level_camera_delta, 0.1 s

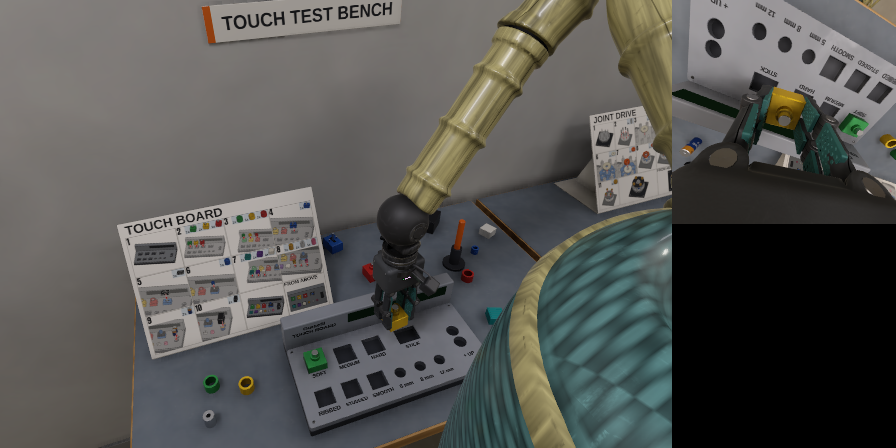R 108 662 576, 1 100 2, -90 2 -44, 39. Base. Camera 799, -1 61 79, 100 1 0

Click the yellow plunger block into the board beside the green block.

R452519487499508501462 B500500500
